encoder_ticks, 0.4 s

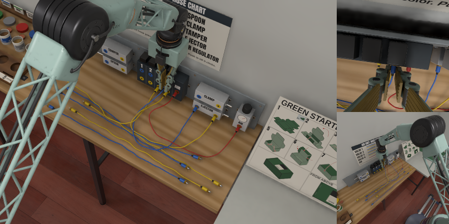R joints 9 43 84 0 53 -3, 892 -138 966, -2 0 -100, -10 -100 0, 11. Torso joints 86. Base. Camera 33 -484 2098, 54 20 -82, 42 -91 5
2151,2542,3005,2048,2656,2009,11,86,0,0,2048

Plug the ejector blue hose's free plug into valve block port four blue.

2151,2543,3003,2048,2647,2008,0,86,0,0,2048
